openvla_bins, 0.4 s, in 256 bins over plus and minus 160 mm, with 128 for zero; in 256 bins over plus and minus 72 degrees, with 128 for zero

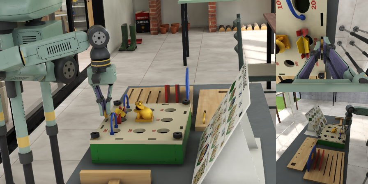R -108 57 1534, 8 95 29, -98 2 20, 4. Base. Camera 611, -7 -95 -29

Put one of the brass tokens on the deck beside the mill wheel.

129 134 130 128 128 128 0 128 128 128
